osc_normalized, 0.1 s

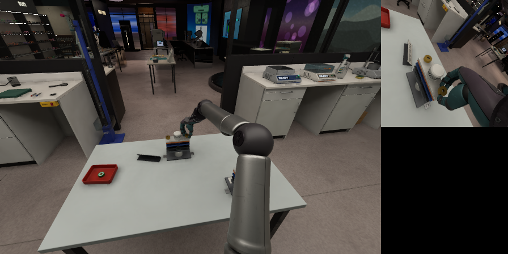R 727 -37 152, 0 0 -100, 86 52 0, 21, tips 15 28 125, 24 65 126, 6 64 126, -9 40 66, -21 39 59. Base. Camera 30 129 672, 81 -22 -55, -26 -97 0

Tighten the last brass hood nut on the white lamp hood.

[-0.007, 0.002, 0.001, 0.005, 0.011, -0.294, 0.94, 0.006, 0.056, -0.026, -0.005, -0.023, -0.011, -0.001, -0.024, -0.007, 0.000, 0.000, -0.006, 0.006, -0.006, -0.006, 0.000, 0.000, 0.000]
